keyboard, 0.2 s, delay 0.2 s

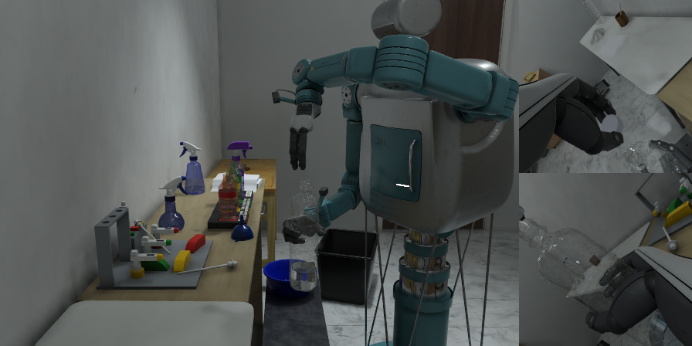R 112 378 1046, 27 -6 -96, -96 2 -27, 39, tips 14 16 123, 20 75 125, 3 66 128. L 90 199 1033, 0 100 0, 17 0 99, 23, tips 15 -25 124, 24 -63 125, 6 -63 125. Base. Camera 1225, 0 21 98, 100 2 0

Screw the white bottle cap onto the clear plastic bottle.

R> a7 s12 x15 L> f9 s1 x15
